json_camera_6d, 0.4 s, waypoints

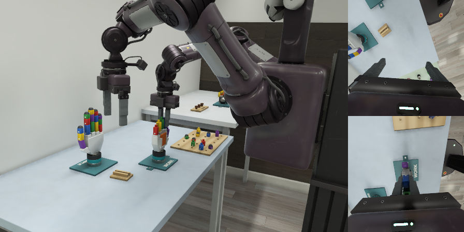R -42 31 1130, -5 97 24, 90 15 -40, 16. L -168 0 782, -5 97 25, 54 23 -81, 110. Base. Camera 466, 5 -97 -24
{"right": {"position": [-0.042, 0.031, 1.130], "rotation": [0.424, -0.201, 0.883, 0.904, 0.146, -0.401], "gripper": 0.016}, "left": {"position": [-0.168, 0.000, 0.782], "rotation": [0.841, -0.095, 0.533, 0.539, 0.231, -0.810], "gripper": 0.110}, "base": [0.000, 0.000, 0.000]}

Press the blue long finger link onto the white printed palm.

{"right": {"position": [-0.043, 0.031, 1.130], "rotation": [0.418, -0.201, 0.886, 0.907, 0.146, -0.395], "gripper": 0.027}, "left": {"position": [-0.170, 0.000, 0.782], "rotation": [0.841, -0.096, 0.533, 0.539, 0.231, -0.810], "gripper": 0.110}, "base": [0.000, 0.000, 0.000]}
